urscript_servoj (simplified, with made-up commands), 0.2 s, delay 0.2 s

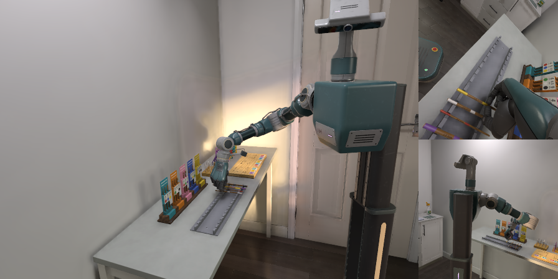R joints 16 65 -36 99 73 -61 -43, 430 -327 51, -9 -30 -95, 45 84 -31, 0, tips 17 36 106, 19 53 108, 6 43 70, -10 41 62, -22 39 56. Torso joints 792. Base. Camera 523 851 625, -3 -96 -26, -100 4 -5
servoj([0.2861, 1.1264, -0.6245, 1.7331, 1.2655, -1.0701, -0.7543])
rq_move(255)
set_thumb([0.017, 0.036, 0.106])
set_index([0.019, 0.053, 0.108])
set_middle([0.006, 0.043, 0.070])
set_ring([-0.010, 0.041, 0.062])
set_little([-0.022, 0.039, 0.056])
set_torso([0.792])
set_base([0.000, 0.000, 0.0000])

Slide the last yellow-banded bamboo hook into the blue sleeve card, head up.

servoj([0.1454, 1.2795, -0.5296, 1.8850, 1.0752, -0.6881, -0.7692])
rq_move(254)
set_thumb([0.017, 0.038, 0.106])
set_index([0.019, 0.051, 0.108])
